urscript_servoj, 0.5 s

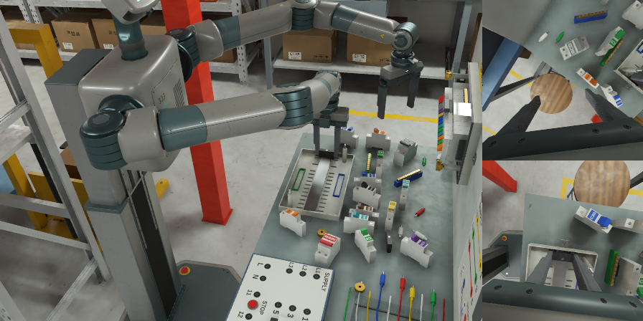R joints 91 -23 -112 64 -80 70 1, 515 276 35, 1 1 -100, 100 -9 1, 51. L joints 94 44 -104 64 -83 81 -31, 729 434 114, 0 0 -100, -77 -64 0, 114. Torso joints 771. Base. Camera 624 -988 977, -25 76 -61, 97 24 -9
servoj([1.5868, -0.4030, -1.9463, 1.1204, -1.3942, 1.2276, 0.0152]) # right
rq_move(154) # right
servoj([1.6390, 0.7654, -1.8094, 1.1219, -1.4457, 1.4166, -0.5349]) # left
rq_move(28) # left
set_torso([0.771])
set_base([0.000, 0.000, 0.0000])

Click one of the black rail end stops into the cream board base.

servoj([1.5844, -0.3972, -1.9379, 1.1317, -1.4050, 1.2329, 0.0245]) # right
rq_move(178) # right
servoj([1.6391, 0.7625, -1.8089, 1.1145, -1.4440, 1.4191, -0.5393]) # left
set_torso([0.769])
set_base([0.000, 0.000, -0.0003])
